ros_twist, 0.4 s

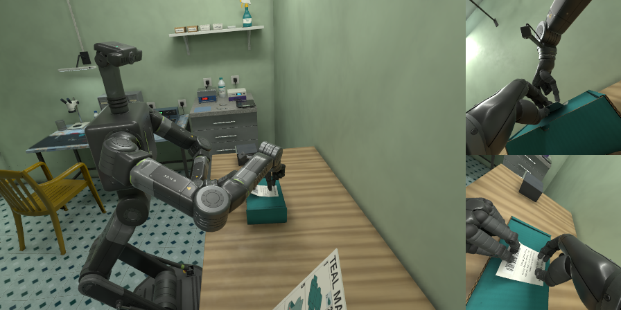R 519 -110 950, 0 0 -100, 42 91 0, 20, tips 15 29 124, 23 64 126, 6 65 126, -10 40 66, -22 39 60. L 442 -96 944, 87 -16 -47, -47 2 -88, 0, tips 14 -42 124, 23 -52 125, 6 -54 124, -10 -43 56, -22 -42 51. Base. Camera 255 -999 1548, 12 89 -44, 98 -17 -8

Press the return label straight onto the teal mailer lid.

right_twist: {linear: {x: -0.001, y: 0.002, z: -0.042}, angular: {x: 0.00, y: 0.00, z: 0.00}}
right_gripper: {position: 0.020}
right_thumb: {thumb_x: 0.000, thumb_y: 0.000, thumb_z: 0.000}
right_index: {index_x: 0.000, index_y: 0.000, index_z: 0.000}
right_middle: {middle_x: 0.000, middle_y: 0.000, middle_z: 0.000}
right_ring: {ring_x: 0.000, ring_y: 0.000, ring_z: 0.000}
right_little: {little_x: 0.000, little_y: 0.000, little_z: 0.000}
left_twist: {linear: {x: 0.000, y: 0.000, z: 0.000}, angular: {x: 0.00, y: 0.00, z: 0.00}}
left_gripper: {position: 0.000}
left_thumb: {thumb_x: 0.000, thumb_y: 0.000, thumb_z: 0.000}
left_index: {index_x: 0.000, index_y: 0.000, index_z: 0.000}
left_middle: {middle_x: 0.000, middle_y: 0.000, middle_z: 0.000}
left_ring: {ring_x: 0.000, ring_y: 0.000, ring_z: 0.000}
left_little: {little_x: 0.000, little_y: 0.000, little_z: 0.000}
cmd_vel: {linear: {x: 0.000, y: 0.000}, angular: {z: 0.000}}
